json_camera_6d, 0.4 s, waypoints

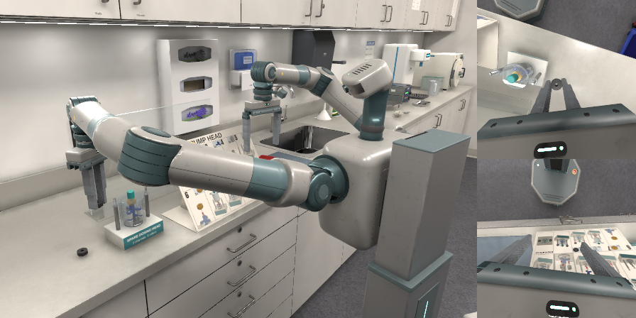R 85 -52 1276, 0 94 34, -79 21 -57, 128. L -395 120 982, 0 94 33, -30 31 -90, 27. Base. Camera 615, 0 -94 -34
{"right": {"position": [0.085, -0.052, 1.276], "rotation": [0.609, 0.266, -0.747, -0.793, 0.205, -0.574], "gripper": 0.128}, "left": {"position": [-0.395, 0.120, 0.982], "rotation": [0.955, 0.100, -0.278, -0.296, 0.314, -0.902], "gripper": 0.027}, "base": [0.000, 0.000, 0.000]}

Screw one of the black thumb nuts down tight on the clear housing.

{"right": {"position": [0.085, -0.052, 1.276], "rotation": [0.609, 0.266, -0.747, -0.793, 0.206, -0.574], "gripper": 0.128}, "left": {"position": [-0.338, 0.058, 1.049], "rotation": [0.819, -0.193, 0.540, 0.574, 0.276, -0.771], "gripper": 0.018}, "base": [0.000, 0.000, 0.000]}
